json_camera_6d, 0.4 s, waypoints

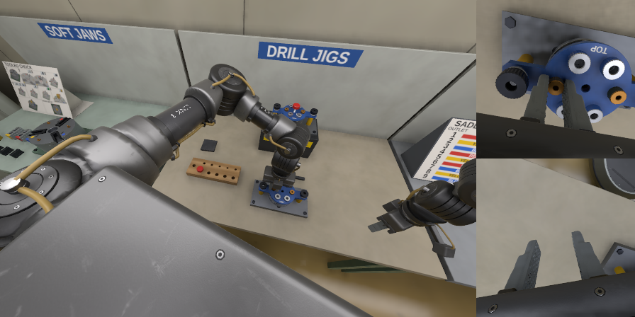R 457 217 514, 1 59 81, -95 26 -19, 40. L 153 124 673, 1 59 81, 96 21 -16, 18. Base. Head 28 54. Camera 714, 0 -59 -81
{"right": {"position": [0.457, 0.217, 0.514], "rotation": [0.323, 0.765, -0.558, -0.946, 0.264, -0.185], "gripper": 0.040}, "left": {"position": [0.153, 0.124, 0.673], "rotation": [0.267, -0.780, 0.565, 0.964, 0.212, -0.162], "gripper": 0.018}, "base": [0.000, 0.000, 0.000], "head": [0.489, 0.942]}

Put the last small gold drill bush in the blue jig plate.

{"right": {"position": [0.456, 0.217, 0.514], "rotation": [0.323, 0.764, -0.558, -0.946, 0.264, -0.185], "gripper": 0.040}, "left": {"position": [0.153, 0.126, 0.675], "rotation": [0.266, -0.781, 0.565, 0.964, 0.211, -0.162], "gripper": 0.033}, "base": [0.000, 0.000, 0.000], "head": [0.484, 0.942]}
